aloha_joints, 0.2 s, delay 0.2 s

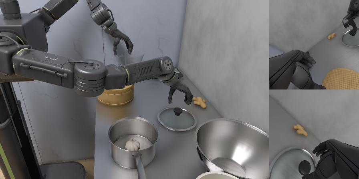R joints 80 27 -85 59 -121 56 -140, 715 -181 101, 0 0 -100, 100 0 0, 60, tips 13 3 105, 18 75 105, 3 76 105, -11 76 102, -23 78 91. L joints 131 24 -120 116 81 -69 101, 494 55 250, 0 0 -100, -98 -17 0, 60, tips 12 -3 104, 18 -75 105, 3 -75 106, -10 -76 102, -23 -75 91. Torso joints 789. Camera 405 -885 570, 14 86 -49, 99 -15 2
[2.287, 0.414, -2.092, 2.023, 1.413, -1.201, 1.770, 0.74, 0.012, -0.003, 0.104, 0.018, -0.075, 0.105, 0.003, -0.075, 0.106, -0.010, -0.076, 0.102, -0.023, -0.075, 0.091, 1.401, 0.469, -1.480, 1.034, -2.110, 0.973, -2.448, 0.75, 0.013, 0.003, 0.105, 0.018, 0.075, 0.105, 0.003, 0.076, 0.105, -0.011, 0.076, 0.102, -0.023, 0.078, 0.091, 0.789]

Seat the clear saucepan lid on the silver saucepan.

[2.287, 0.414, -2.092, 2.023, 1.413, -1.201, 1.770, 0.75, 0.012, -0.003, 0.104, 0.017, -0.075, 0.105, 0.003, -0.075, 0.106, -0.010, -0.076, 0.102, -0.023, -0.075, 0.091, 1.386, 0.466, -1.484, 1.020, -2.115, 0.953, -2.450, 0.75, 0.013, 0.003, 0.105, 0.018, 0.075, 0.105, 0.004, 0.076, 0.105, -0.011, 0.077, 0.102, -0.023, 0.078, 0.091, 0.789]
